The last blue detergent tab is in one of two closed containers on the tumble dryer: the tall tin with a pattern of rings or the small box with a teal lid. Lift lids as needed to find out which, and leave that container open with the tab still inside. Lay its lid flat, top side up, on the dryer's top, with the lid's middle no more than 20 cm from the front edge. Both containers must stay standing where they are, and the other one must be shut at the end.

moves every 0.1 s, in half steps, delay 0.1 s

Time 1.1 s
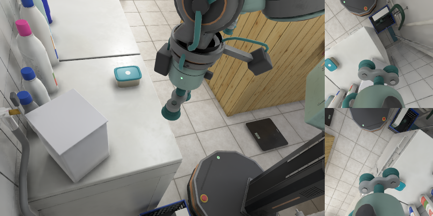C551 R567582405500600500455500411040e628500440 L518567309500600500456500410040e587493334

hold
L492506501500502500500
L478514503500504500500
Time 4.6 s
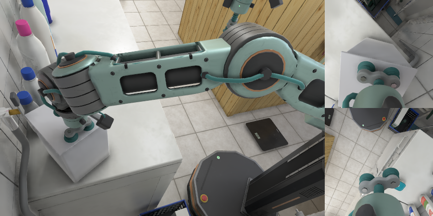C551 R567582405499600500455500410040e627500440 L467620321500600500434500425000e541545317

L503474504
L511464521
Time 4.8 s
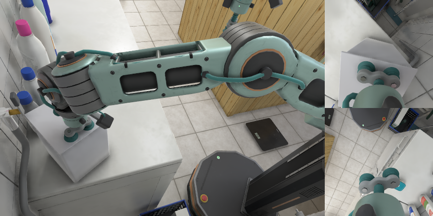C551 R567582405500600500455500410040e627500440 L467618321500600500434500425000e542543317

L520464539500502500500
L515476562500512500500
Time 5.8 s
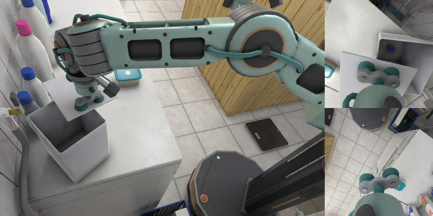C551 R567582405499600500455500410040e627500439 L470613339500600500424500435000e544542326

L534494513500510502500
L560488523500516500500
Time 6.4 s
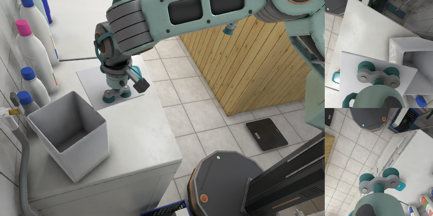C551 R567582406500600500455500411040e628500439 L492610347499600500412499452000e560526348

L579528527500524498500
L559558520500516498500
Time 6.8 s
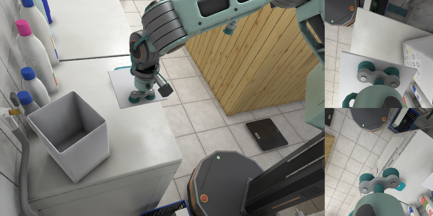C551 R567581406499600500455500410040e628500439 L505622352500600500407500464000e567527360

L515598504e474526490
L512600502e473540496
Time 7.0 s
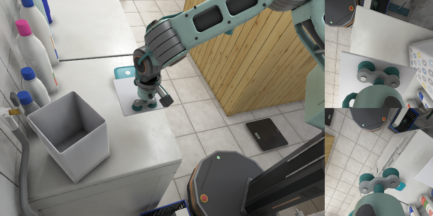C551 R567582405500600500455500410040e627500440 L507633353500600500407500464000e564530359

L513600504500502502500
L513598506
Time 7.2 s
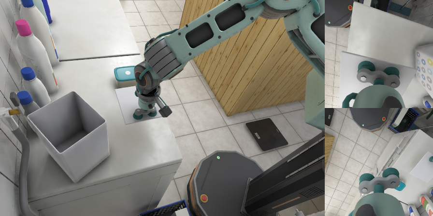C551 R567582405499600500455500410040e627500440 L508644353500600499406500465000e562536359

L511596506502502502500
L508590503
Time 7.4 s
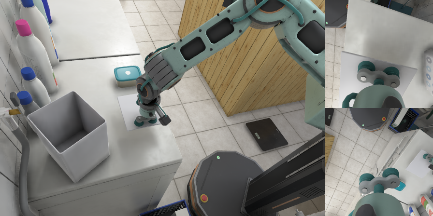C551 R567582406499600500455500411040e628500440 L509655354500600500406500466000e559544360

L506578499
L502558500
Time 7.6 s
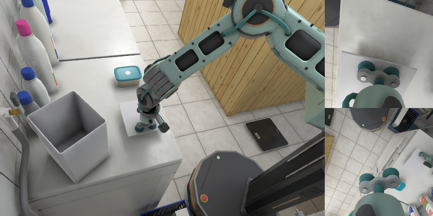C551 R567582405499600500455500411040e628500440 L510664354500600500406500466000e557550360

L500538500
L502526500
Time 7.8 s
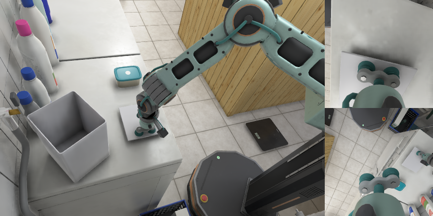C551 R567582405500600500455500410040e627500440 L510669354500600500406500466000e556554360

L500518502
L500510500
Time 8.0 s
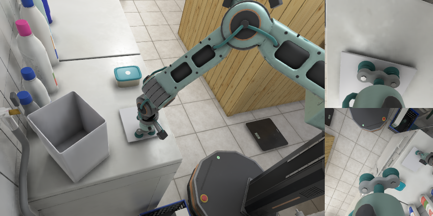C551 R567582405499600500455500410040e627500440 L510670354500600501406500466000e556556359

hold
hold
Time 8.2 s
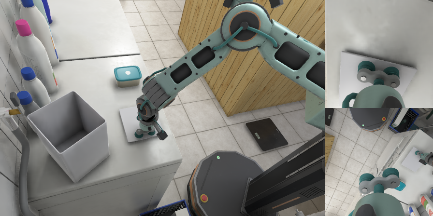C551 R567581405499600500455500411040e627500440 L510670354500600501406500466000e555556359

L500506498498502498530
hold
hold
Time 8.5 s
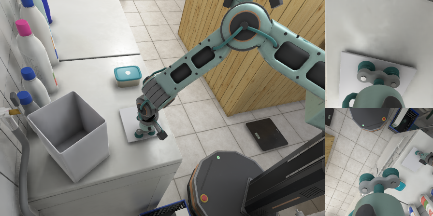C551 R567582405499600500455500411040e627500440 L510670354500600500406500466000e555556359

hold
hold
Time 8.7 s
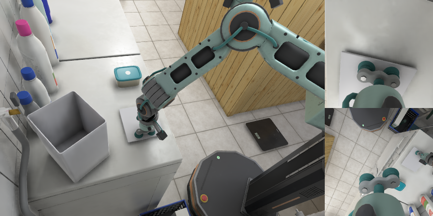C551 R567582405499600500455500411040e627500440 L510671354500600500406500467040e555556359

hold
L500500500
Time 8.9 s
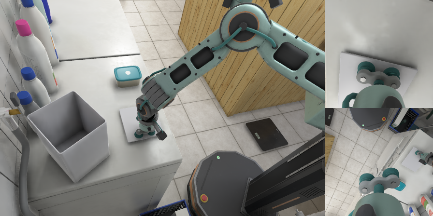C551 R567582405500600500455500410040e627500440 L510671354500600500406500467040e556556359

L500488500500500500500
L502472500
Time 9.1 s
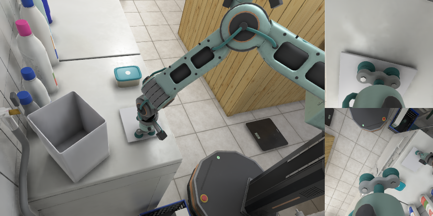C551 R567582405499600500455500410040e627500440 L510670354500600500406500467040e556555359

L504452499
L508432497
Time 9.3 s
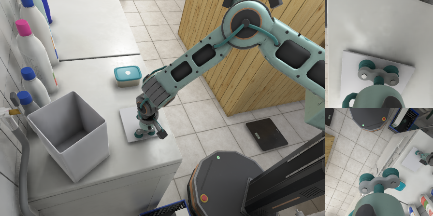C551 R567582405500600500455500410040e627500440 L510667354500600500406500466040e557551360

L515418494e519422493
L521414491e519408479
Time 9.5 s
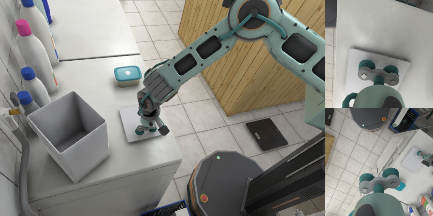C551 R567582405500600500455500410040e627500440 L511659353500600500406500467040e559543360

L523420491e524418482
L523430491e526430484
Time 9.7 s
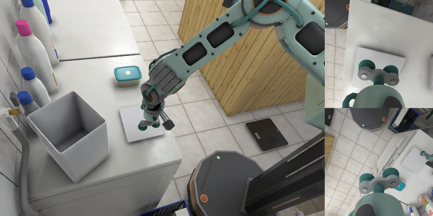C551 R567582405500600500455500411040e627500440 L514649352500600500406500466040e562533358

L517446493e519444481
L510464499e512464486
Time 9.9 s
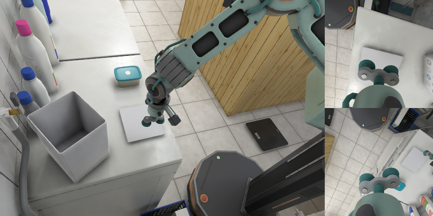C551 R567582405500600500455500411040e628500439 L516642351500600500406500466040e564527356

L504484499e505484495
L502496500e502496498
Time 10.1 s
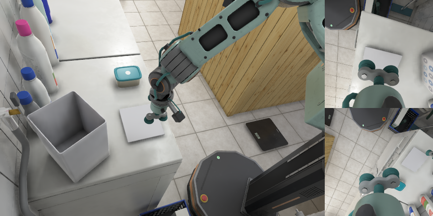C551 R567581405500600500455500411040e627500440 L517639351500600500406500466040e565525355

Le500500498
hold
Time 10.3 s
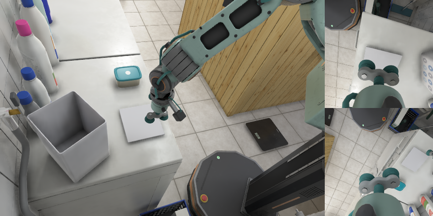C551 R567582405500600500455500410040e628500440 L517639351500600500406500466040e565525355

hold
hold
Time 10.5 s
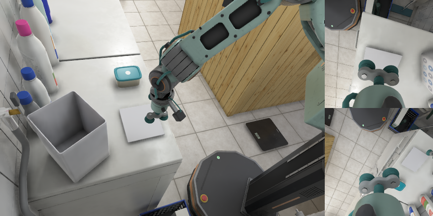C551 R567582405500600500455500411040e628500440 L517639351500600500406500466040e565525355

hold
hold
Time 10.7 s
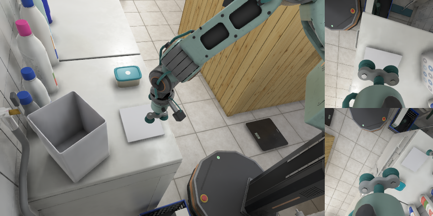C551 R567582405499600500455500411040e628500440 L517639351500600500406500466040e565525355

hold
hold
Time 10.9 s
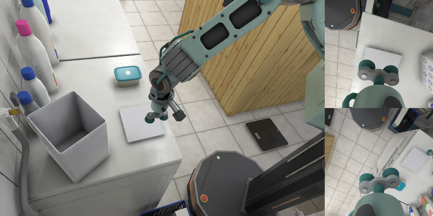C551 R567582405500600500455500411040e628500440 L517639351500600500406500466040e565525355

hold
hold
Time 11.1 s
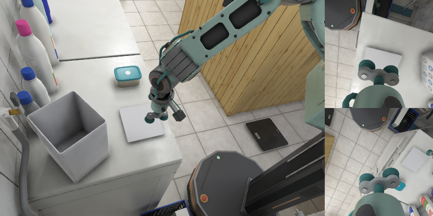C551 R567582405500600500455500410040e628500440 L517639351500600500406500466040e565525355

done
